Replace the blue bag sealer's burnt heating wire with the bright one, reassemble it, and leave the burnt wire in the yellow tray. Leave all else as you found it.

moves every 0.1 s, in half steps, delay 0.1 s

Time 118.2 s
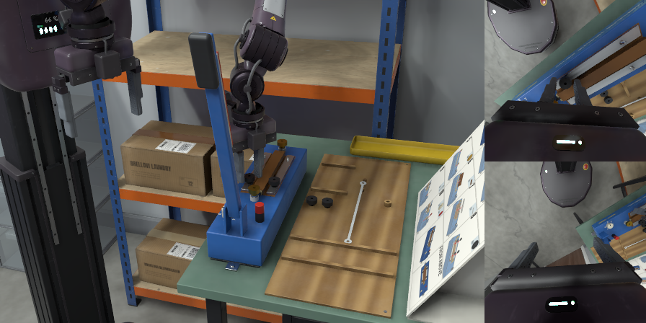C527 R442590461500600500572500570110e391472427 L498649518500600500591500541034e516544581

L497500501500616500500
L497500501500616500500e505496496
L497498501498616499500
L498498499498616499500
L497498501501616498500
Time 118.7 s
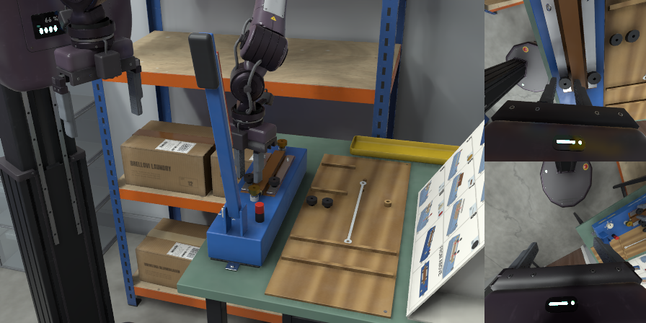C527 R442590460500600500572500570110e391472427 L499649518500600500576500435034e516544581

L497498501501616498500
L498498499500616500500
L498498499500616500500
L497498501500616500500e504494498
L497500501500614500500
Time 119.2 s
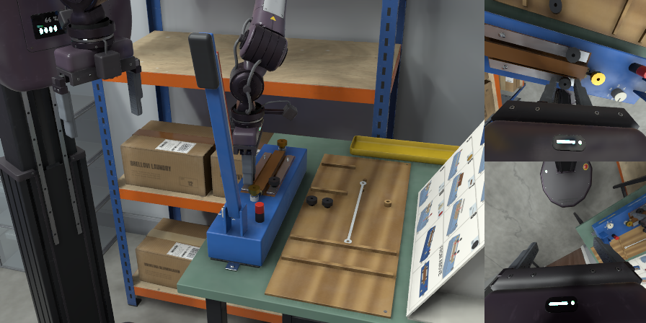C527 R442590460500600500572500570110e391472427 L499649518500600500474500403034e516544581

L498498499498616499500
L497498501500616500500
L497498501500616500500
L496500500500616500500
L497500501500616500500
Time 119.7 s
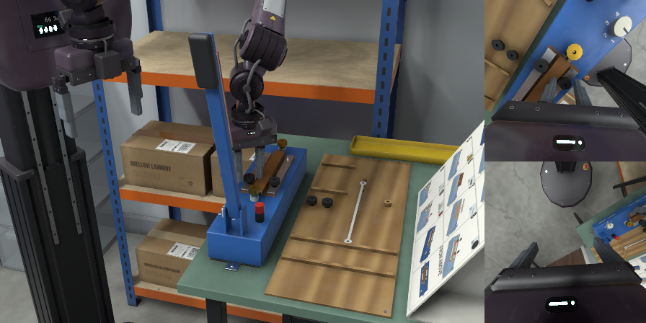C527 R442590460500600500572500570110e391472427 L499649518500600500402500481034e517543581

L497498501500616500500e504494493
L497498501500616500479
L498498499500616500500
L497498501500606500500
L497498501500566500500
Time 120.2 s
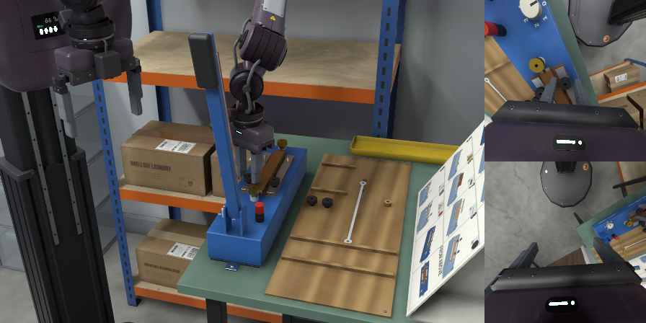C527 R442590460500600500572500570110e391472427 L498649518500600500440500580031e517543580

hold
hold
L498498499500500500500
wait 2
L498498499500450500500
L498498499500400500500
